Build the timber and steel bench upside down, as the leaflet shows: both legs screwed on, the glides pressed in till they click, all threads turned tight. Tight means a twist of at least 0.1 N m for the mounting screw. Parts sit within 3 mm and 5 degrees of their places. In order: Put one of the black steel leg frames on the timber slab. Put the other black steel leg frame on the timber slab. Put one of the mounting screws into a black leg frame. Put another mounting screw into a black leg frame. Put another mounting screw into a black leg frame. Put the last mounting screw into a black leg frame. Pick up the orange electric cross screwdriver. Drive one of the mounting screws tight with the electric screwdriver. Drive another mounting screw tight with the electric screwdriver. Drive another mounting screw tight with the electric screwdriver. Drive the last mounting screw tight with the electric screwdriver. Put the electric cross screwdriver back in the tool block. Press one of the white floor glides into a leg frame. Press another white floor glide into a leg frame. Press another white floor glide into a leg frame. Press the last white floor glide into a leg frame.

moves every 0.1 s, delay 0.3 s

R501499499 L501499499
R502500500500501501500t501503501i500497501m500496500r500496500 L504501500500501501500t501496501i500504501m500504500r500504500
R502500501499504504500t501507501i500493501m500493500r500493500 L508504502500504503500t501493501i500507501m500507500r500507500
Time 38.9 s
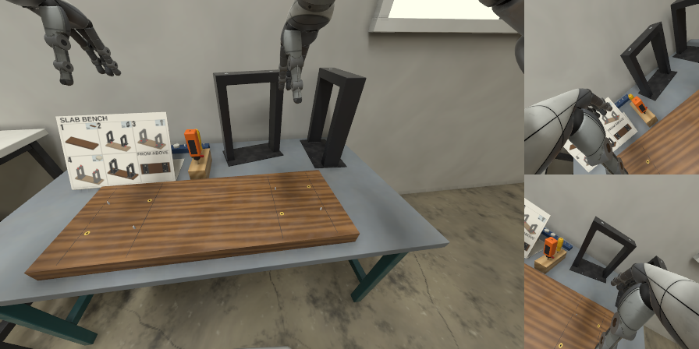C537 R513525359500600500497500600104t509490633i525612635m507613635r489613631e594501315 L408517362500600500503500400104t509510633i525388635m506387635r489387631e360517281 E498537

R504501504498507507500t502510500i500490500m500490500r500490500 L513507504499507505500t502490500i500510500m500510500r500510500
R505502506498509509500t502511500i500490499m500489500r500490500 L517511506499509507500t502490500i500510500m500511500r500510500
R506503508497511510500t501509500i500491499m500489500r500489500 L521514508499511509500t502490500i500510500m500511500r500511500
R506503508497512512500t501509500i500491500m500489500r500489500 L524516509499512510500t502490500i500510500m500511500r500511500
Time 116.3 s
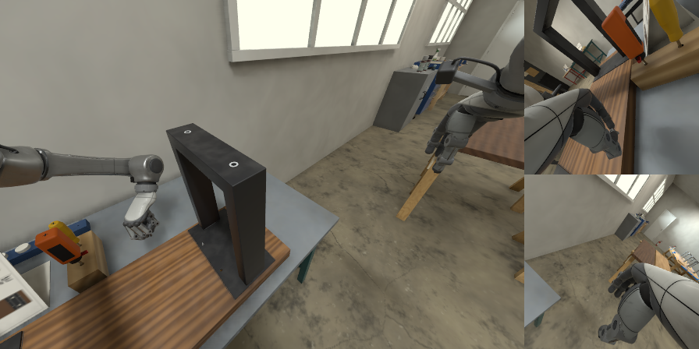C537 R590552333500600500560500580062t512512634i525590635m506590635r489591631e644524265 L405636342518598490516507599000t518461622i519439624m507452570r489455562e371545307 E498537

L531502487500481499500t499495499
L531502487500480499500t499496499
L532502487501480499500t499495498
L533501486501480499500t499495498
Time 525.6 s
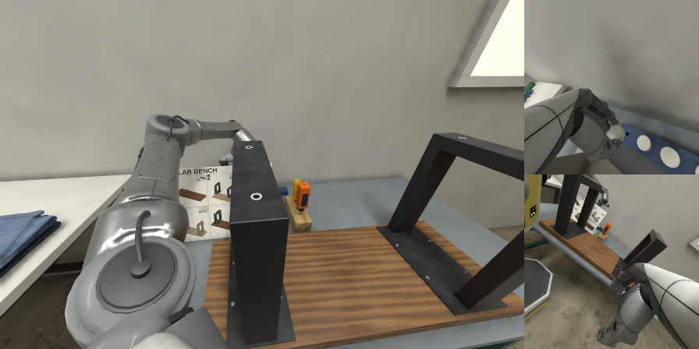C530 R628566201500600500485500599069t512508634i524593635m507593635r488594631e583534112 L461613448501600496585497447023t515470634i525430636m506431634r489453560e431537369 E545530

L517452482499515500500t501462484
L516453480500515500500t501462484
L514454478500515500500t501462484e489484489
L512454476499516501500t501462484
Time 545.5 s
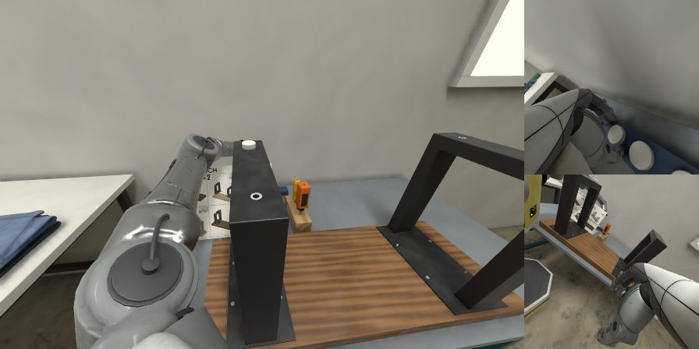C530 R628566201500600500485500599069t512508634i524593635m507593635r488594631e583534112 L463642454499600495592499460047t513481634i526418635m507418635r489456571e449556375 E545530

Lt500499500i500501500
Lt501496500i500505500m500504500
hold
Lt501496500i500505500m500504500
Lt501496500i500506500m500504500
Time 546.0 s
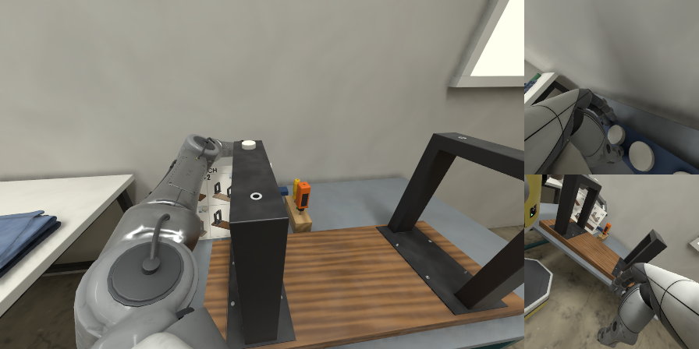C530 R628566201500600500485500599069t512508634i524593635m507593635r488594631e583534112 L463642454498600495592500460045t514480634i526418636m507418635r489456571e449556375 E545530

Lm500504500
Lt500497500i500506499m500504500
Lt501497500i500506499m500504500
Lt501496500i500506500m500504500
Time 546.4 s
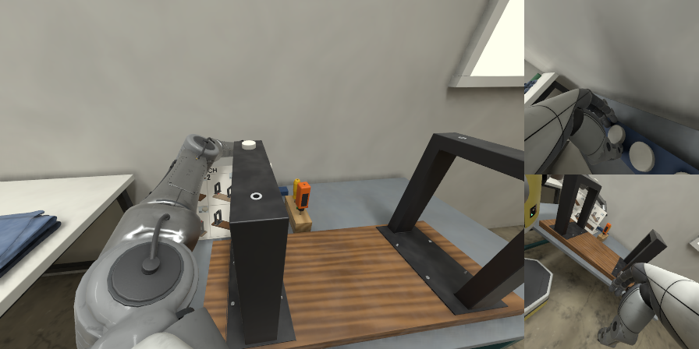C530 R628566201500600500485500599069t512508634i524593635m507593635r488594631e583534113 L463642454498600495592500460035t514475634i526424636m507424635r489456571e449556376 E545530

Lt500501500m500504500
Li499504500m500504500
Li499506500m500504500
Li500506500m500505500
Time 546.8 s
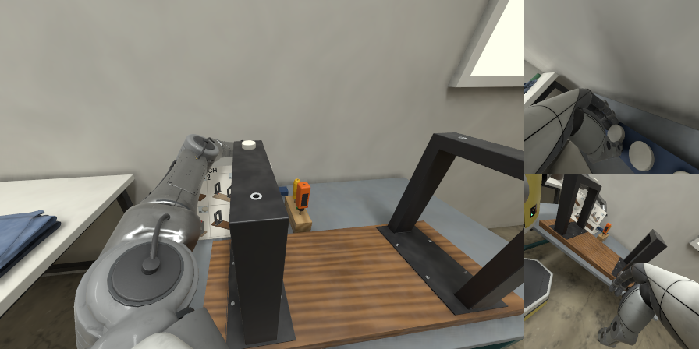C530 R628566201500600500485500599069t512508634i524593635m507593635r488594631e583534113 L463642454498600495592500460029t514474634i526429636m507429635r489456571e449556376 E545530

Li500506500m500499500
Lt501491499i499503499m500502499r500500499
Lt502482496i498506497m500506497r500500497
Lt503474493i498511496m499510496
Lt502477494i498512496r500500497
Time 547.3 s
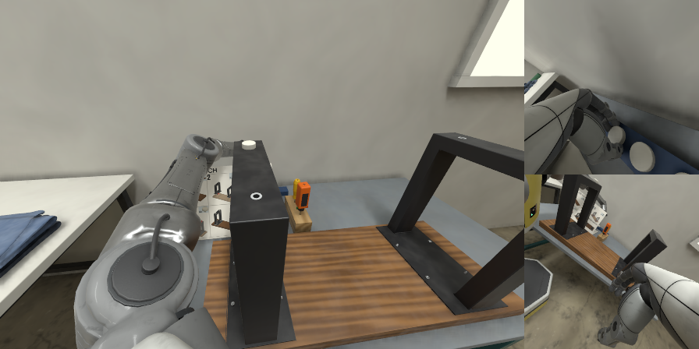C530 R628566201500600500485500599069t512508634i524593635m507593635r488594631e583534113 L463642454498600496592500460028t514476634i526433636m507432635r489456571e449556376 E545530

Lt502477494i498514496m499511496r500500497
Lt502478494m500511496r500500497
Lt502478494r500500497
Lt502478494r500499497
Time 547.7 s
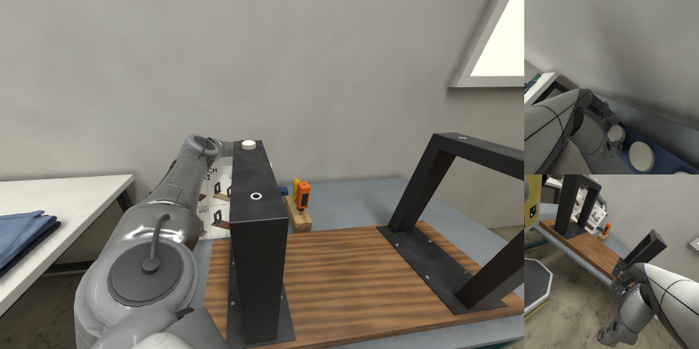C530 R628566201500600500485500599069t512508634i524593635m507593635r488594631e583534113 L463642454498600496592500460024t515472634i526432636m506432635r489456568e449556376 E545530

L500499499t502477494r500499497
L500497499t502477494r500499497
L500493499t501477494
L499489499t501477493r500499498
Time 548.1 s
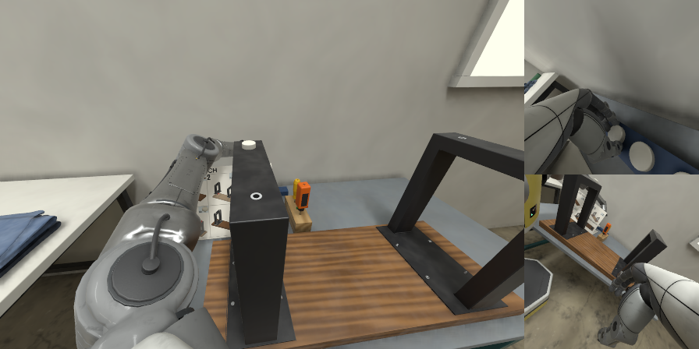C530 R628566201500600500485500599069t512508634i524593635m507593635r488594631e583534113 L463642454498600495592500460024t515473634i526432636m506433635r489456564e449556376 E545530

L499485499t501477493
L499483499t501477493r500498499
L500483499t501477493
L500485499t501477493
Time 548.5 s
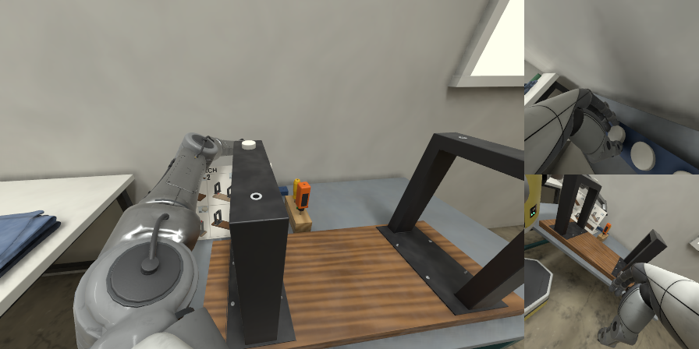C530 R628566201500600500485500599069t512508634i524593635m507593635r488594631e583534112 L463639453499600495592499460024t515473634i526432636m506433635r489455561e448554375 E545530

L499490500t501477493i498513495
Lt501477493
Lt501477494
L500499499t501477494
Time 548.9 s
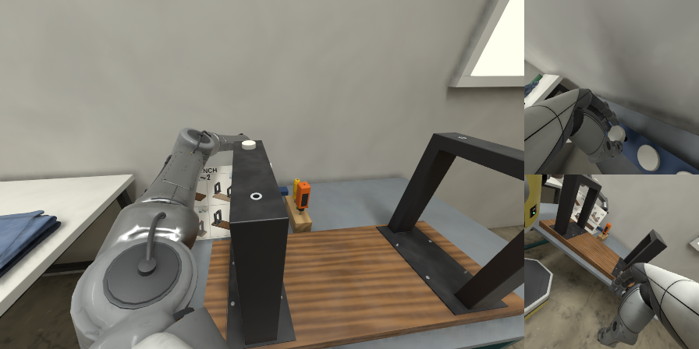C530 R628566201500600500485500599069t512508634i524593635m507593635r488594631e583534112 L463633453499600495592499460024t515473634i526432636m506433635r489453560e446551375 E545530

Lt501477494
L503492498501501500500t501477493
L508484496501503500500t501477493
L514474493500506500500t501477493
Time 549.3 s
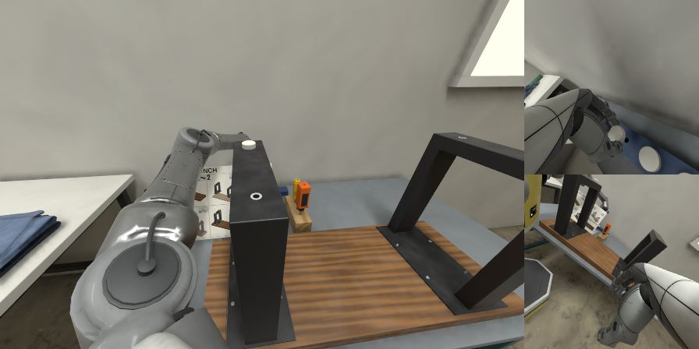C530 R628566201500600500485500599069t512508634i524593635m507593635r488594631e583534112 L463632453499600495592499460024t515473634i526433635m507433635r489453560e446551375 E545530

L518466491499508500500t501477493
L521459490500509500500t501477493
L524455489500510500500t501477493
L525453488500511500500t501477493
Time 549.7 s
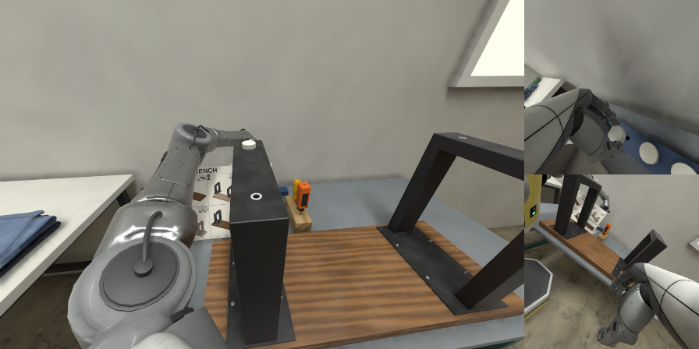C530 R628566201500600500485500599069t512508634i524593635m507593635r488594631e583534112 L467624452498600496589500454024t515473634i526433635m507433635r489453560e444544373 E545530

L525453486499512500500t501477493
L524452484499512500500t501477493e497476493
L523453482499512500500t501477493
L522454480500513500500t501477493
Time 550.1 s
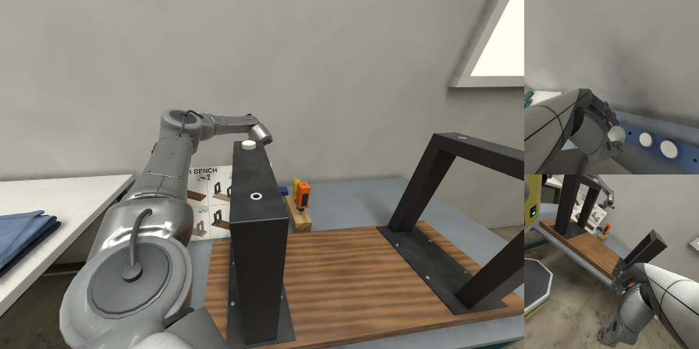C530 R628566201500600500485500599069t512508634i524593635m507593635r488594631e583534112 L478605447498600497581500441024t515473634i526433635m507433635r489453560e441534371 E545530

L522454479500514500500t501477493
L520454477499514500500t501477494
L519456474499514500500t501477494
L518457471499515500500t501477493
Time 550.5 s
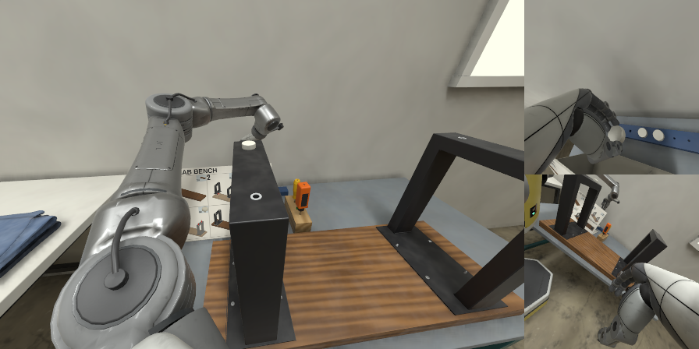C530 R628566201500600500485500599069t512508634i524593635m507593635r488594631e583534112 L488586439497600497568500426024t515473634i526433635m507433635r489453560e438525367 E545530

L517458469499516500500t501477493
L516459466500517500500t501477493
L514461464500517500500t501477493
L512463461499517500500t501477493
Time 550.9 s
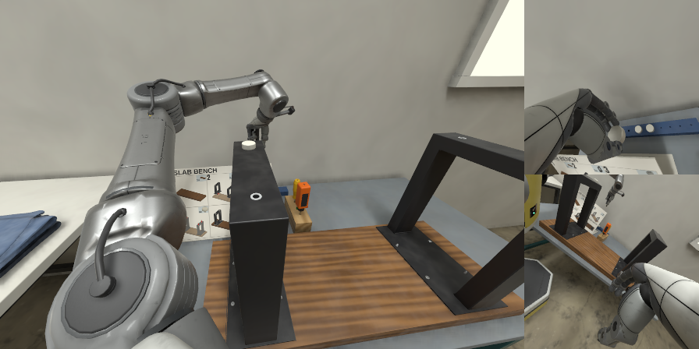C530 R628566201500600500485500599069t512508634i524593635m507593635r488594631e583534112 L496567428496600498550500413024t515473634i526433635m507433635r489453560e434519364 E545530

L511464459499518500500t501477493
L508467457499518500500t501477493
L506470454499518500500t501477494e489491490
L505472452499519500500t501477494e488492490
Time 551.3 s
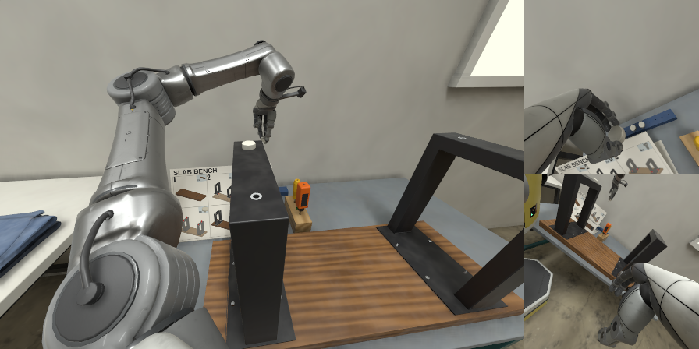C530 R628566201500600500485500599069t512508634i524593635m507593635r488594631e583534113 L502551413495600500526501403024t515473634i526433635m507433635r489453560e429515360 E545530

L503475451498519500500t500477493e489494491
L501478450498518500500t501477493
L500480448499518500500t500476493
L498483447499519500500t500477493
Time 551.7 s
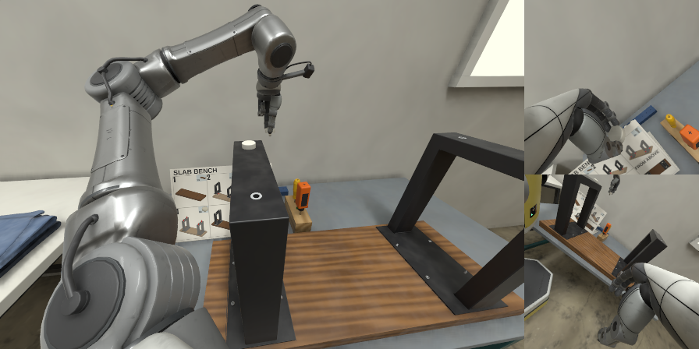C530 R628566201500600500485500599069t512508634i524593635m507593635r488594631e583534113 L505538393495600501498501400024t515473634i526433635m507433635r489453560e423512356 E545530

L496485447498519500500t500477493
L495487446498518500500t500477493
L494490446498518500500t500477493
L493492445498518500500t500477493
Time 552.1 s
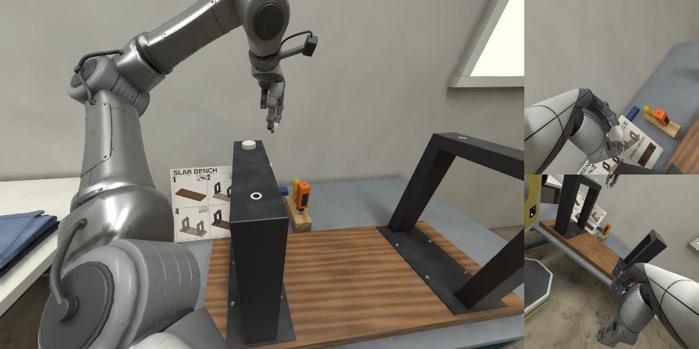C530 R628566201500600500485500599069t512508634i524593635m507593635r488594631e583534113 L505530371495600503471501404024t515473634i526433635m507433635r489453560e418511353 E545530

L492494446499518500500t500477493
L491496446499517500500t500477493e494496494
L491497445498517500500t500477494e496494494
L491499445498517500500t500477494e498494495
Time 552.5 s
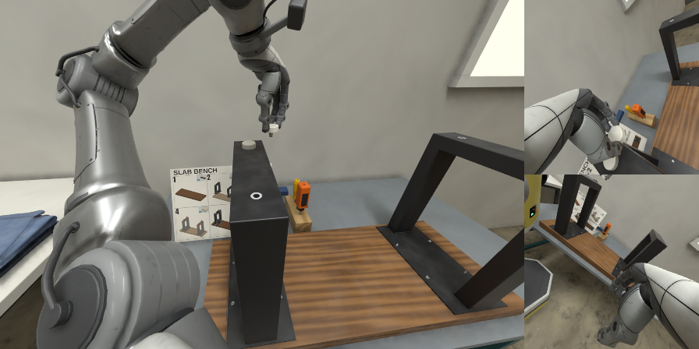C530 R628566201500600500485500599069t512508634i524593635m507593635r488594631e583534113 L502526348496600504447501415024t515473634i526433635m507433635r489453560e415510350 E545530

L491501446498517501500t500477493e500494496
L492501450498516501500t500476493
L494501457498514500500t500476493
L496501468498510500500t500477493
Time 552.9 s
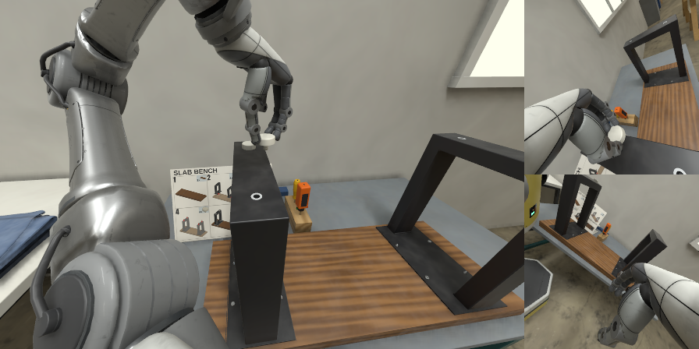C530 R628566202500600500485500599069t512508634i524593635m507593635r488594631e583534113 L499526325497600506428502431024t515473634i526433635m507433635r489453560e414508348 E545530

L497501478498507500500t500477493
L498500488498504500500t500477493
L499500495t500477493
Lt500477493
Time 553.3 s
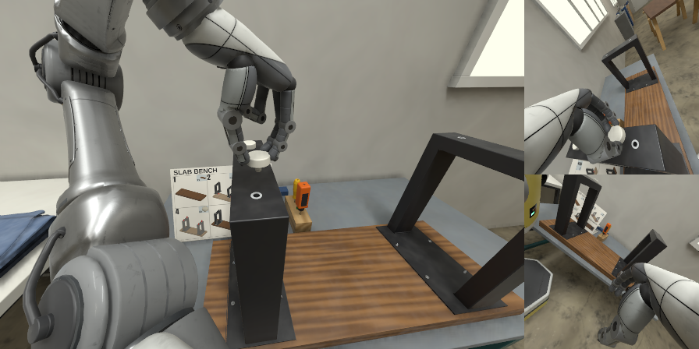C530 R628566202500600500485500599069t512508634i524593635m507593635r488594631e584534113 L497526309497600506417501445024t515473634i526433635m507433635r489453560e416505347 E545530

Lt500477493
Lt500477493
L498503501t500477494
L498508501t500477494
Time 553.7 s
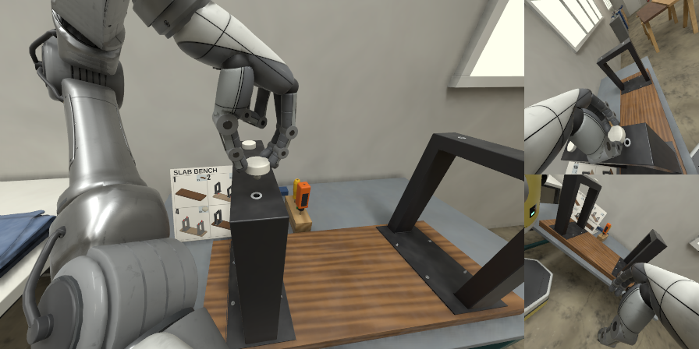C530 R628566202500600500485500599069t512508634i524593635m507593635r488594631e583534113 L497526307497600505415500447024t515473634i526433635m507433635r489453560e416504347 E545530

L498513502t500477493
L498517503t500476493
L498516502t500476493
L497512500t500477493
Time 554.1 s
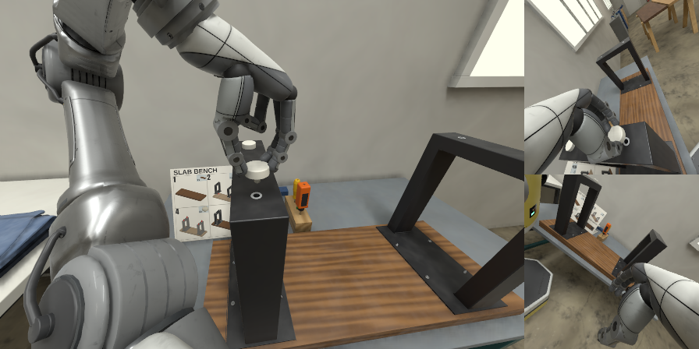C530 R628566202500600500485500599069t512508634i524593635m507593635r488594631e583534113 L496530307497600505415500447024t515473634i526433635m507433635r489453560e415506348 E545530

L498509499t500477493
L499507500t500477493
Lt500477493
Lt500477493
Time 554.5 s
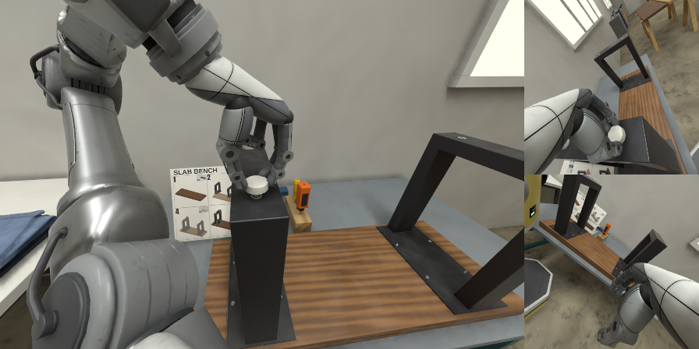C530 R628566202500600500485500599069t512508634i524593635m507593635r488594631e583534113 L496536308497600505415500447024t515473634i526433635m507433635r489453560e413508348 E545530

Lt500477493
Lt500477494
Lt500477494
Lt500477493
L498500499t500476493
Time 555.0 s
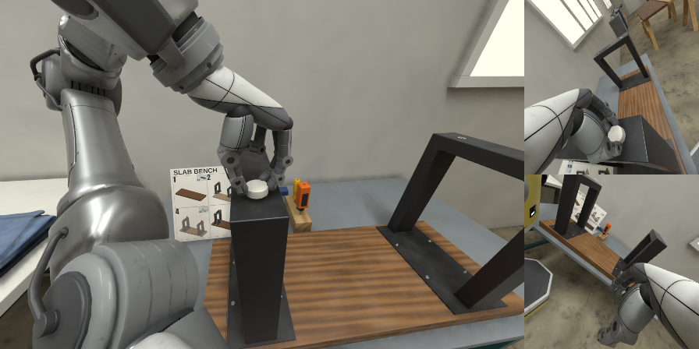C530 R628566202500600500485500599069t512508634i524593635m507593635r488594631e583534113 L496536308497600504415500447024t515473634i526433635m507433635r489453560e413509348 E545530

Lt500476493
L498500500t500477493
Lt500477493
Lt500477493
Lt499477493
Lt499486497i498508498m500506498
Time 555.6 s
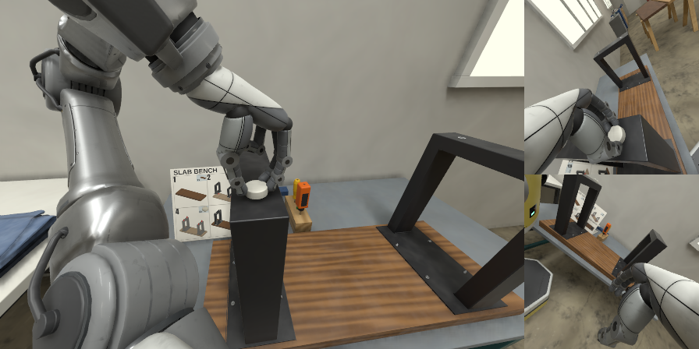C530 R628566202500600500485500599069t512508634i524593635m507593635r488594631e583534113 L496537308497600504415500447024t515473634i526433635m507433635r489453560e412509348 E545530

Lt500498500i500501500m500501500
Lt500501500i500499500m500499500
hold
Lt500500499i500499500m500499500
Li500499500m500499500
